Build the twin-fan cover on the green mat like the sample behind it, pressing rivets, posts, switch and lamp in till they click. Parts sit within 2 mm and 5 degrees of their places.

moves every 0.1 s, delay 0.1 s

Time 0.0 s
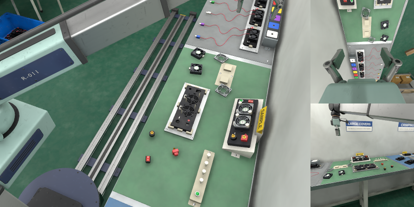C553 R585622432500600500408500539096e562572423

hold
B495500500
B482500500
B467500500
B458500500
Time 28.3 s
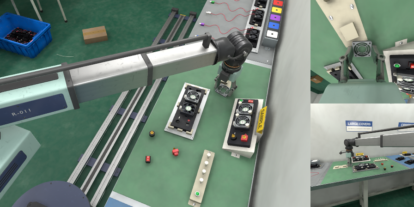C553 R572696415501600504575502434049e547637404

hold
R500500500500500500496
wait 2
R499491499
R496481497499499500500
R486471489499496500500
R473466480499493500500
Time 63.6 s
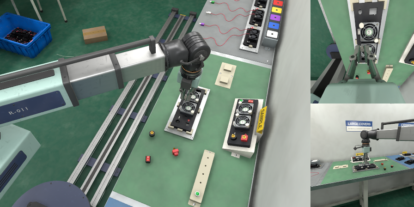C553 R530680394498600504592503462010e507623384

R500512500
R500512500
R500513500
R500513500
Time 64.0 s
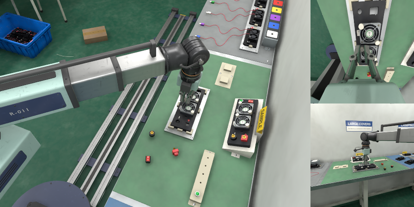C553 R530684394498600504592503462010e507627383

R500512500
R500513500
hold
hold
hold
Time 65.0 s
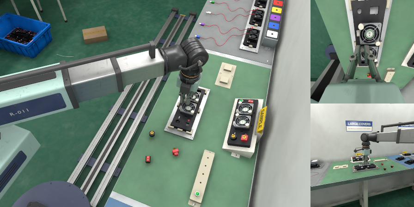C553 R530685394499600504592502462010e507628383

hold
hold
hold
hold
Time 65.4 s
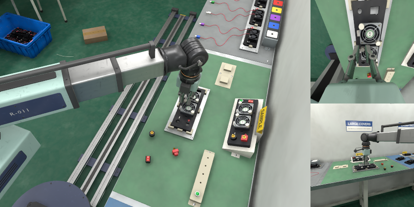C553 R530685394499600504592502462016e507628383

R500494499
R499488496500499500515
R495486483496493499500
R490489467491486498500
R485496450486478497500
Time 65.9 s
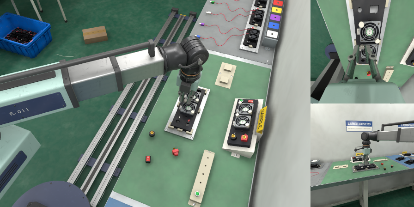C553 R530682392499600503593502463018e506626382

R482501438483472497500
R480505432480469498500
R479507430479469499500
R480508435480472500500
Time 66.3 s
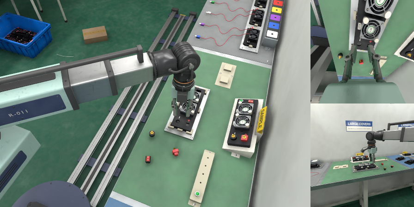C553 R525682378503599489599496485031e498626375

R483509444482476501500
R487511458486482502500
R492512472490488502500
R496509485
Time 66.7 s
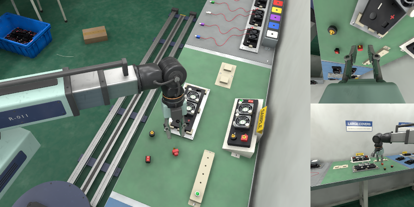C553 R518684358508595471599496516031e489630368

hold
R499502498499499500500
hold
hold
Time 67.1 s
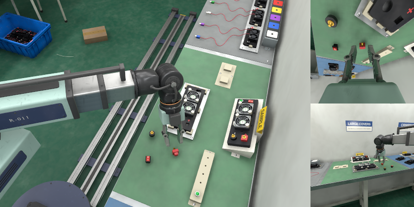C553 R517687353509593465597499524031e487632366

hold
R501508497501500501500
R503515494502500501500
R503521492
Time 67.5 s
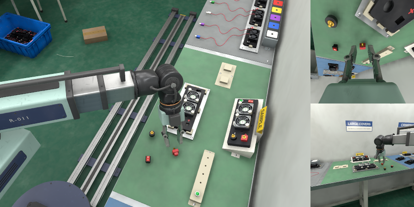C553 R517688352509593466597499524031e487633366

R503521492
R502516494
R501510496
hold
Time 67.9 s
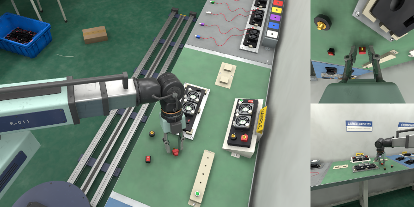C553 R517694350509594467597500524031e488638363

hold
R500501500
R500500500500500500468
hold
hold
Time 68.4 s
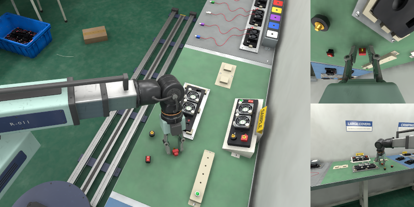C553 R518695350509594467597500524031e488639363

hold
hold
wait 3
R500492501501500500500
R501483503505501499500
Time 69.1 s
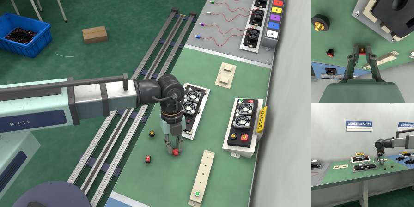C553 R518695350509594467597500524019e488639363

R504476507515505495500
R507473513527509492500
R510477517537512490500
R511482519542513490500
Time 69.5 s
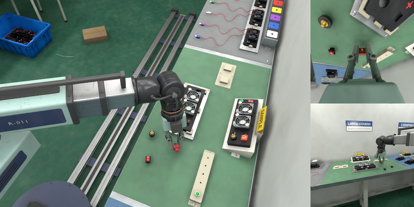C553 R518689352511597479598493520019e487632359

R511489520544514491500
R512492521545514493500
R512494521546514495500
R512496520547513496500
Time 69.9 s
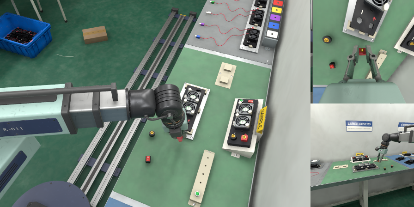C553 R522684358522595521597478498019e484630344

R512497519547512498500
R512498519547511499500
R512500518547509501500
R511502517546508502500
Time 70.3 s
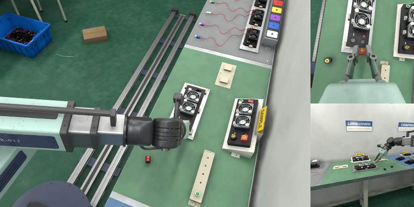C553 R526684365531573561595481474019e483639331

R509505514539506503500
R507507510529504502500
R505506505518502501500
hold
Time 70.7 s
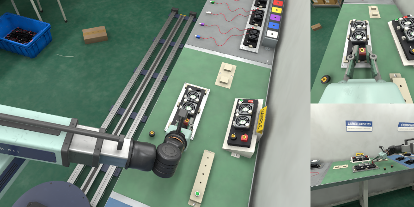C553 R529685369536540584593497462019e484656324

R501501501
hold
hold
hold
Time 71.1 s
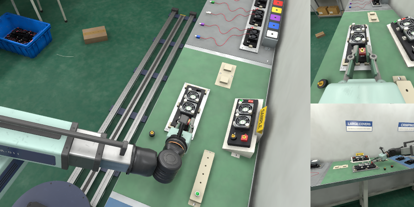C553 R530686370536534587592500461019e485660323

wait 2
R500503501499500501500
R501506501
R501507501
R501508501
R500507501499500500500
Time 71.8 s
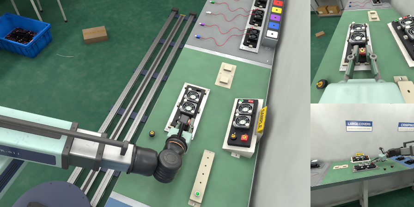C553 R530687370536535587592500461019e485660324

R500508501
R501506501
hold
hold
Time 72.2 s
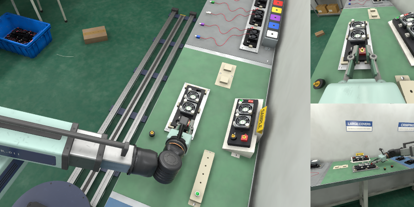C553 R530689370536535586592500461019e485662324

R500501501
R500500500500500500510
R500500500500500500508
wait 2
R500499499
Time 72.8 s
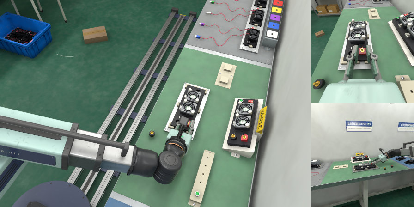C553 R530689370536535586592500461027e485662324

R498496494
R496493489499500501500
R495488488494500502500
R496486491487500505500
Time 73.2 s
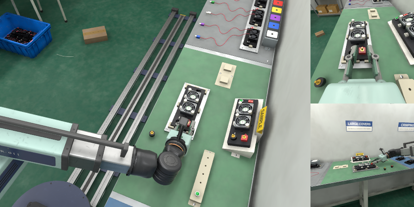C553 R529689369536535586592500461027e485661322

R498487498477500509500
R501490503468500512500
R503493507462500515500
R504495507459500516500
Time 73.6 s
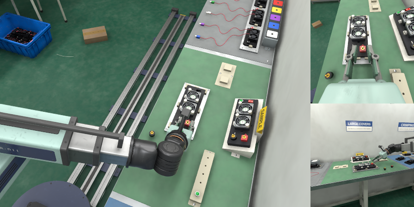C553 R528685367532555577592500462027e486649326

R504496507457500516500
R504497507457500516500
R504497507457500515500
R505498506458501515500
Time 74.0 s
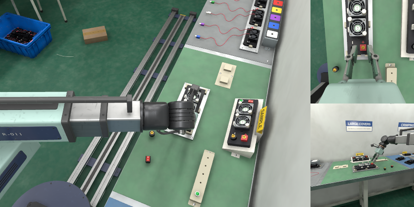C553 R529684370517588545593501463027e494633343

R504500505465501512500
R503502504473501509500
R501503502483500506500
hold
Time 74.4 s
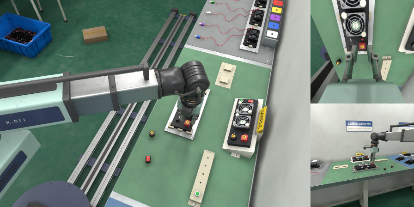C553 R530683372503600507592500462027e504627363

hold
R500501500
hold
hold
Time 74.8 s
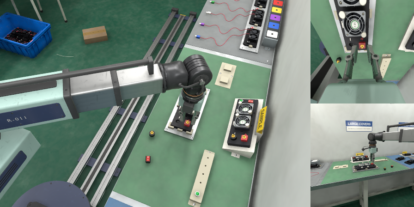C553 R530684372500600500592500462027e506627367

hold
R500500500500500500473
hold
hold
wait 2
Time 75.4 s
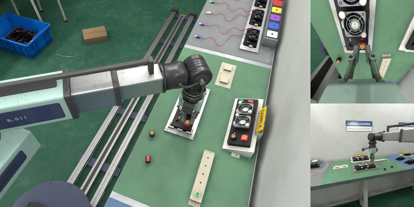C553 R530684372500600500592500462017e506627367

hold
hold
R500503500
R500507500
R500509500501500500500
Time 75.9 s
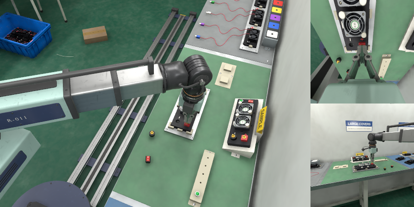C553 R530684372500600500592500462000e506627367

R500510500
R500512500
R500514500500500500500
R500515500
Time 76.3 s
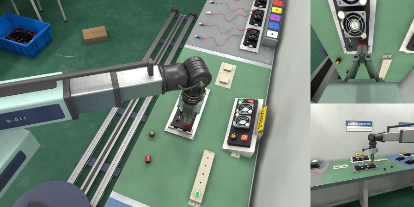C553 R530686372500600501592500462000e506628366

hold
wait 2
R500506500
R499499500500499500500
R491492498500491500500
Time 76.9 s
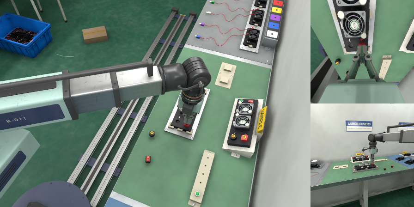C553 R530686372501600500592500462000e506629366

R481487495500482500527
R467487491500470500500
R458491488500462500500
R453497487500456500500
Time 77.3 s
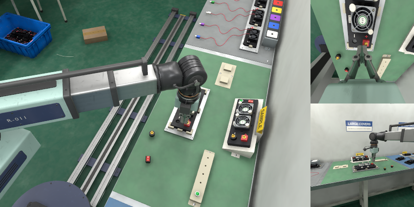C553 R526683371501600500597500477002e501626365

R451500487500453500500
R451504487499452500500
R452506487499454500500
R460508489499461500500
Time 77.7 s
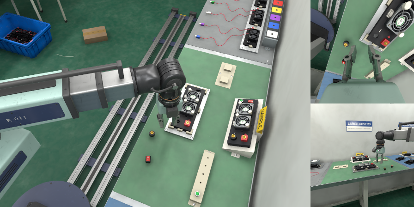C553 R513682368501600501598499519033e486626361

R470509492500471501500
R482508495500482501500
hold
hold
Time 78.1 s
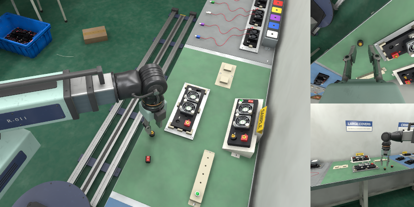C553 R500685365500600500581500558033e475628359

hold
hold
hold
R500507500
R500515499
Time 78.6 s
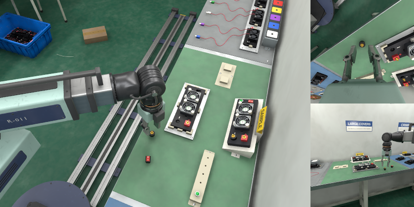C553 R499685364500600500579500561033e474628359

R500521499
R500521500
R500516500
R500510500
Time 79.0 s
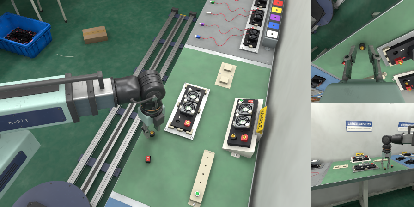C553 R499691364500600500579500561033e474632359

hold
hold
hold
R500500500500500500467
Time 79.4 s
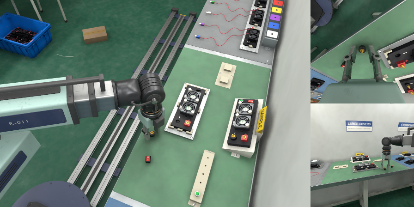C553 R499693364500600500579500561033e474634359

hold
hold
hold
hold
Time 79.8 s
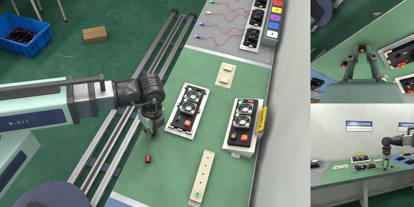C553 R499693364500600500579500561019e474634359

hold
R500493500
R502485501500498500500
R510475505500493500500
R520470511500487500500
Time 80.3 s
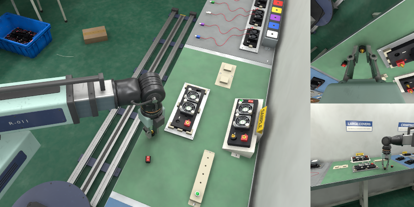C553 R499691364500600500579500561019e475633359

R535474519500478500500
R547482524500470500500
R551493526500467500500
R548502524500469500500
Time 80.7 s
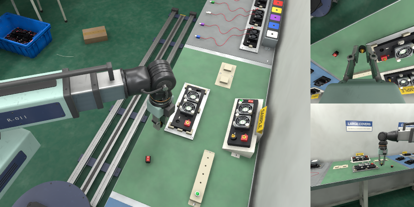C553 R508683369500600500565500576019e484626363

R536508519500477500500
R524511513500485500500
R512510507500492500500
hold
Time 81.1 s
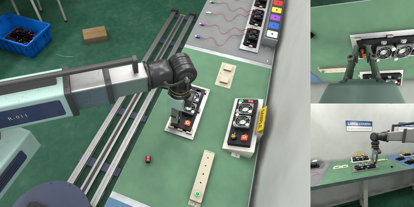C553 R520684374499600500543500590019e497628369

hold
hold
hold
R500502500
R500504500
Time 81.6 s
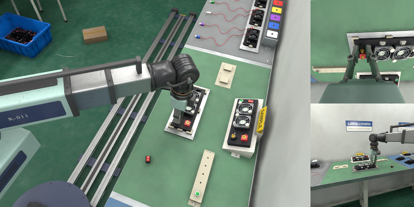C553 R522686376499600500538500592019e498629369

R500507500
R500509500
R500511500
R500512500
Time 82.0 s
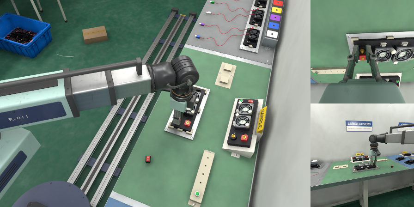C553 R522688376499600500539500592019e498630369

R500512500
R500511500
R500511500500499500500
hold
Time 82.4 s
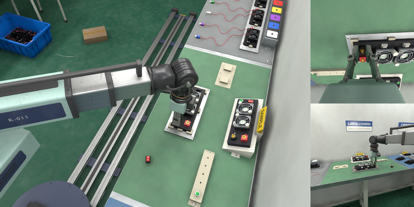C553 R522690376500600500539500592019e498632369

hold
hold
R500506500
R500501500500500500500
R500500500
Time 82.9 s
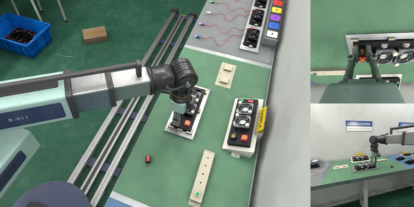C553 R522690376500600500538500593019e498632369

R500500500500500500513
hold
hold
hold
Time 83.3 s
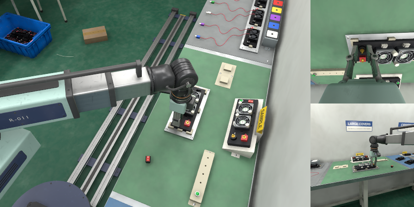C553 R522690376500600500538500593032e498632369

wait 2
R500492500
R499484499
R493477491500498500500
R486477480500495500500
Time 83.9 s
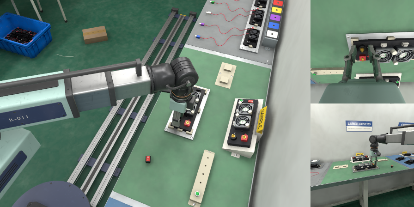C553 R522688376500600500538500593032e498630369

R474483464500491500500
R464492450500487500500
R457501440500485500500
R454505436500483500500
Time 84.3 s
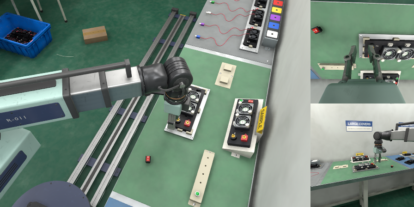C553 R515682367500600500530500595032e491626361

R456508440500484500500
R460510446499486500500
R469513459499489500500
R478514471499492500500
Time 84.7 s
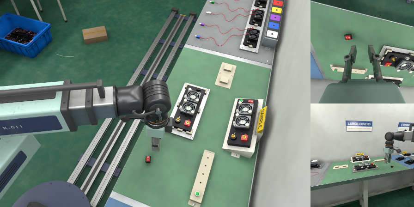C553 R501684348500600501513499599032e476627345

R488510483
hold
hold
hold
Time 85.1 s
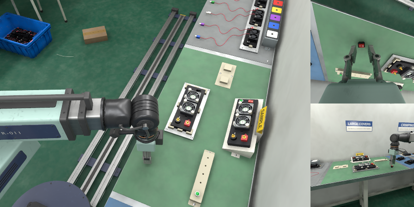C553 R495688341501600500507500600032e470630339

hold
R500505500500500501500
R500510500
R500514500
